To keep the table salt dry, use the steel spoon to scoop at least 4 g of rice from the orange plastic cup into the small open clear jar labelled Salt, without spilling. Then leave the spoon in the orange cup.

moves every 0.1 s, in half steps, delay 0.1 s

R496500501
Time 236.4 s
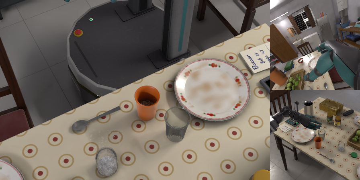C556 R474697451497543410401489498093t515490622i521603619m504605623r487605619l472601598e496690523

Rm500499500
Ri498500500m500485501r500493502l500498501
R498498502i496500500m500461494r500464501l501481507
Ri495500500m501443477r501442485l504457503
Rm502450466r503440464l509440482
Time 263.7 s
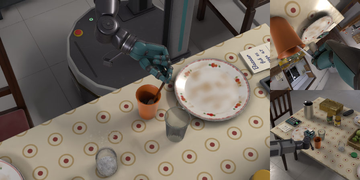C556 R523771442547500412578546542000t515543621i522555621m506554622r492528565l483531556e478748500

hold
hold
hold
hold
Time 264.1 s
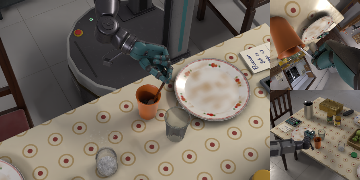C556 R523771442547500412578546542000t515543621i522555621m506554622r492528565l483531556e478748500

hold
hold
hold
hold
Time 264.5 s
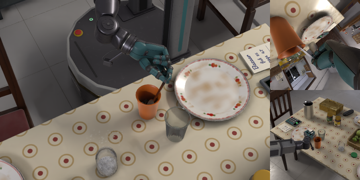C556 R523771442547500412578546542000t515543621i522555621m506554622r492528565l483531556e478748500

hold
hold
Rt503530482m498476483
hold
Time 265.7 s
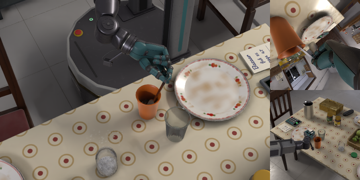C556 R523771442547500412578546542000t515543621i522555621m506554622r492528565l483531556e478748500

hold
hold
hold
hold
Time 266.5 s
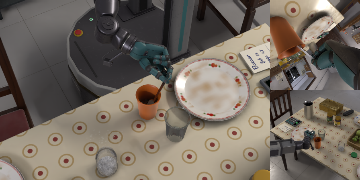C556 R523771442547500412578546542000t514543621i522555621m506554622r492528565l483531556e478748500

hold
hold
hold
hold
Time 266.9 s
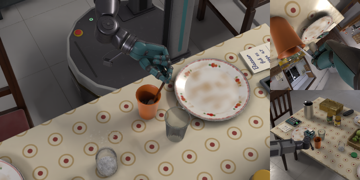C556 R523771442547500412578546542000t514543621i522555621m506554622r492528565l483531556e478748500

hold
hold
hold
hold
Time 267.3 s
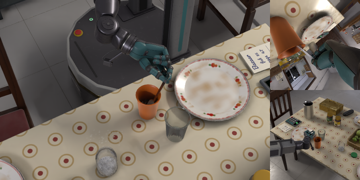C556 R523771442547500412578546542000t514543621i522555621m506554622r492528565l483531556e478748500

hold
hold
hold
hold
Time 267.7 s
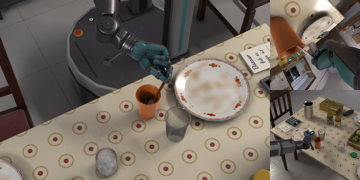C556 R523771442547500412578546542000t514543621i522555621m506554622r492528565l483531556e478748500

hold
hold
hold
hold
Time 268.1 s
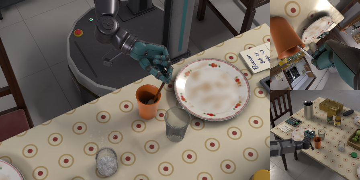C556 R523771442547500412578546542000t514543621i522555621m506554622r492528565l483531556e478748500

hold
hold
hold
hold
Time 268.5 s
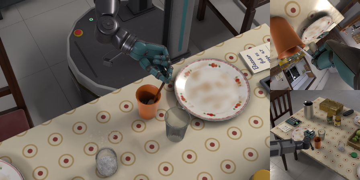C556 R523771442547500412578546542000t514543621i522555621m506554622r492528565l483531556e478748500

hold
hold
hold
hold
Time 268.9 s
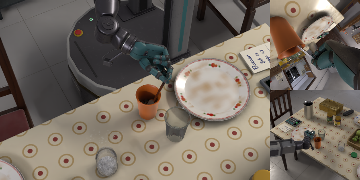C556 R523771442547500412578546542000t514543621i522555621m506554622r492528565l483531556e478748500

hold
hold
hold
hold
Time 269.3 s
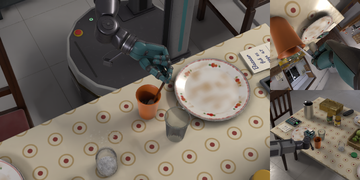C556 R523771442547500412578546542000t514543621i522555621m506554622r492528565l483531556e478748500

hold
hold
hold
hold
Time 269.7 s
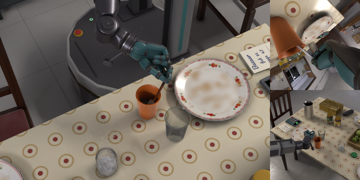C556 R523771442547500412578546542000t514543621i522555621m506554622r492528565l483531556e478748500

hold
hold
hold
hold
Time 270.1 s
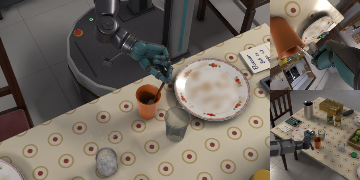C556 R523771442547500412578546542000t514543621i522555621m506554622r492528565l483531556e478748500

hold
hold
hold
hold
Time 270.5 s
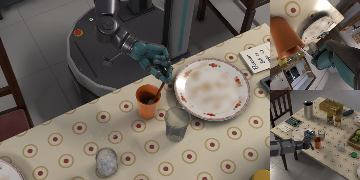C556 R523771442547500412578546542000t514543621i522555621m506554622r492528565l483531556e478748500

hold
hold
hold
hold
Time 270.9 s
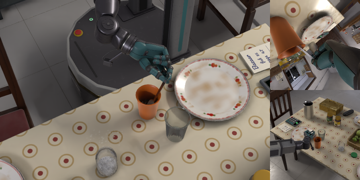C556 R523771442547500412578546542000t514543621i522555621m506554622r492528565l483531556e478748500

hold
hold
hold
hold
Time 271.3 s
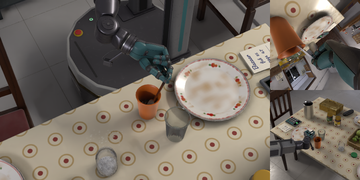C556 R523771442547500412578546542000t514543621i522555621m506554622r492528565l483531556e478748500

hold
hold
hold
hold
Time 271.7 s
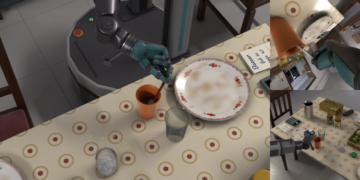C556 R523771442547500412578546542000t514543621i522555621m506554622r492528565l483531556e478748500

hold
hold
hold
Ri498486494m498475482
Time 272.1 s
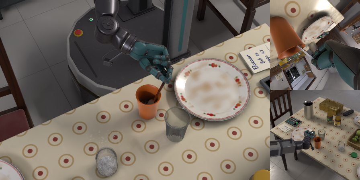C556 R523771442547500412578546542000t514543621i522555621m506554622r492528565l483531556e478748500

hold
hold
hold
hold
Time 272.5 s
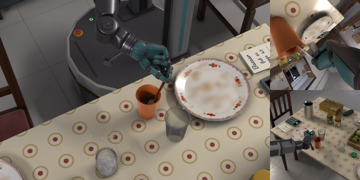C556 R523771442547500412578546542000t514543621i521555621m506553622r492528565l483531556e478748500

hold
hold
hold
hold
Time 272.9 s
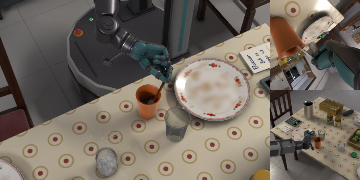C556 R523771442547500412578546542000t514543621i521555621m506553622r492528565l483531556e478748500

hold
hold
hold
hold
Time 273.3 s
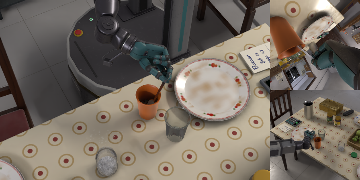C556 R523771442547500412578546542000t514543621i521555621m506553622r492528565l483531556e478748500

hold
hold
hold
hold
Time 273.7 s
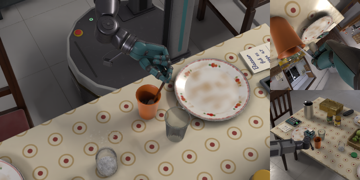C556 R523771442547500412578546542000t514543621i521555621m506553622r492528565l483531556e478748500

hold
hold
R489482506503496496500
R481468513507490493500
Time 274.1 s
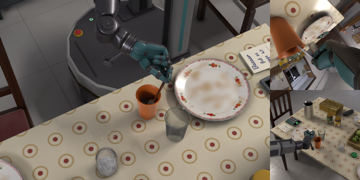C556 R523770442548500412578546543000t514543621i521555621m506553622r492528565l483531556e478748500

R484468509508492491500
R489478502506498491500
R494492499
R496506499
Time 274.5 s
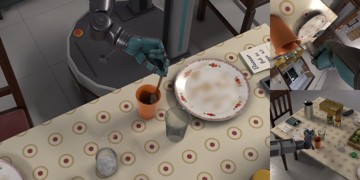C556 R521765443551502414579539548000t514543621i521555621m506552621r492528565l483531556e474744499

R498522500495500505500
R498532500491500513500
R494536499493500513500
R490534498496500511500
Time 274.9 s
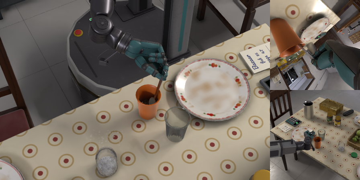C556 R521770443551501414576545546000t514542621i521555621m506552621r492528565l483531556e475747499

R492520498496500507500
R496506499
hold
hold
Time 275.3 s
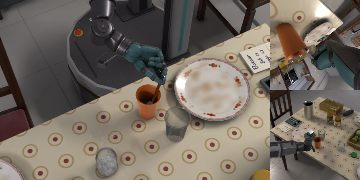C556 R520774442551502414574549545000t514542621i521555621m506552621r492528565l483531556e475749499

hold
hold
Ri500485494m498477484
hold
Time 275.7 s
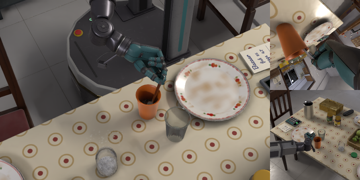C556 R520774442551502414574549545000t514542621i521555621m506552621r492528565l483531556e475749498

Rt501531482i498487495m498478484
Ri496490496
hold
Ri498487495
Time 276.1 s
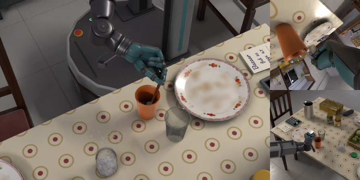C556 R520774442551502414574549545000t514542621i523555621m506552621r492528565l483531556e475749498

hold
hold
hold
hold
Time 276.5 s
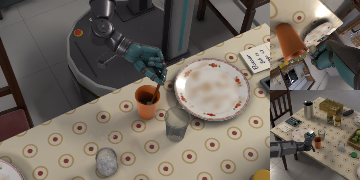C556 R520774442551502414574549545000t514542621i523555621m506552621r492528565l483531556e475749499

hold
hold
hold
hold
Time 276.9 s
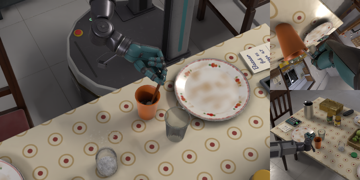C556 R520774442551502414574549545000t514542621i523555621m506552621r492528565l483531556e475749499

hold
hold
hold
hold
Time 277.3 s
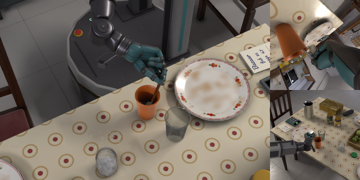C556 R520774442551502414574549545000t514542621i523555621m506552621r492528565l483531556e475749499

hold
hold
hold
Rm498479485
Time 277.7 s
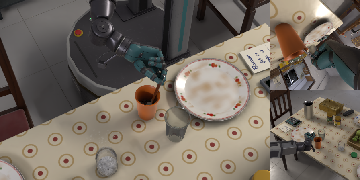C556 R520774442551502414574549545000t514542621i523555621m506552621r492528565l483531556e475749499

hold
hold
hold
hold
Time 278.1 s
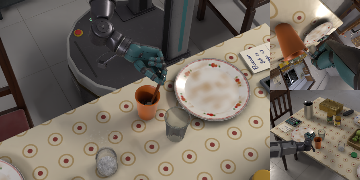C556 R520774442551502414574549545000t514542621i523555621m506552621r492528565l483531556e475749499

hold
hold
hold
hold
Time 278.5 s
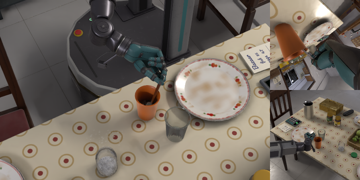C556 R520774442551502414574549545000t514542621i523555621m506552621r492528565l483531556e475749499

hold
hold
hold
hold
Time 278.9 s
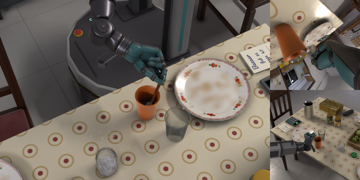C556 R520774442551502414574549545000t514542621i523555621m506552621r492528565l483531556e475749499

hold
hold
hold
Rt503532481i498487494m498480486
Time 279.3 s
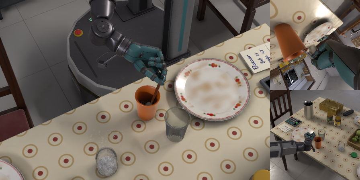C556 R520774442551502414574549545000t514542621i523555621m506552621r492528565l483531556e475749499

hold
hold
hold
hold
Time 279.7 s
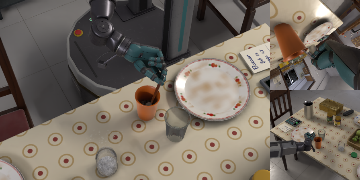C556 R520774442551502414574549545000t514542621i523555621m506552621r492528565l483531556e475749498

hold
hold
hold
hold
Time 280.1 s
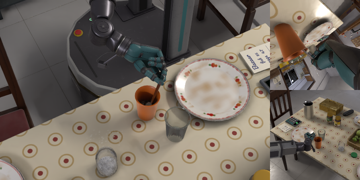C556 R520774442551502414574549545000t514542621i523555621m506552621r492528565l483531556e475749498

hold
hold
hold
hold
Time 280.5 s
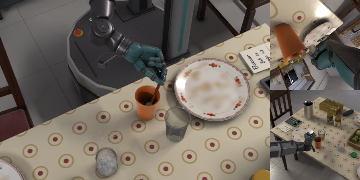C556 R520774442551502414574549545000t514542621i523555621m506552621r492528565l483531556e475749498

hold
hold
hold
hold
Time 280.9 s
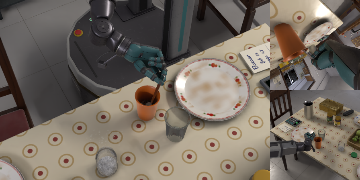C556 R520774442551502414574549545000t514542621i523555621m506552621r492528565l483531556e475749498

hold
hold
hold
hold
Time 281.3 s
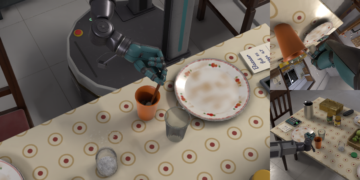C556 R520774442551502414574549545000t514542621i523555621m506552621r492528565l483531556e475749498

hold
hold
hold
hold
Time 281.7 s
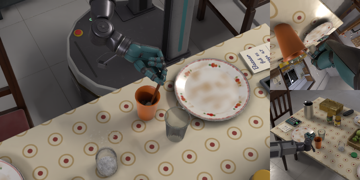C556 R520774442551502414574549545000t514542621i523555621m506552621r492528565l483531556e475749498

hold
hold
hold
hold
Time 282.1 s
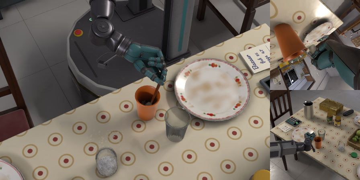C556 R520774442551502414574549545000t514542621i523555621m506552621r492528565l483531556e475749498

hold
hold
Ri497486494m498480487
hold
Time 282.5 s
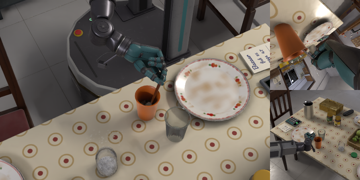C556 R520774442551502414574549545000t514542621i523555621m506552621r492528565l483531556e475749498

hold
hold
hold
hold
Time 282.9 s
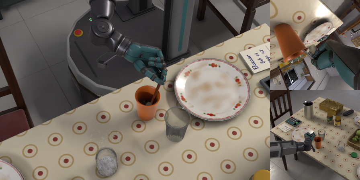C556 R520774442551502414574549545000t514542621i522555621m506552621r492528565l483531556e475749498

hold
hold
hold
hold
